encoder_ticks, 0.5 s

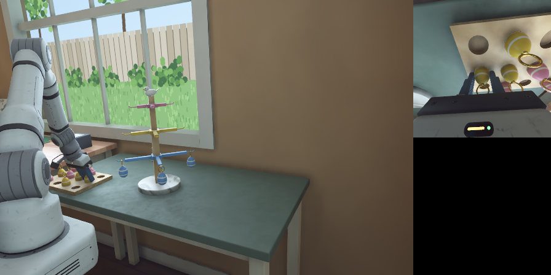R joints -45 41 109 -47 21 89, 507 357 37, 37 -1 -93, 2 100 0, 35. Torso joints 415. Camera -278 -691 487, 84 48 -24, 48 -88 -5
1541,2512,3285,1513,2290,3057,35,415

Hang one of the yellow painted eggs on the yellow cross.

1545,2460,3296,1578,2328,3008,29,415
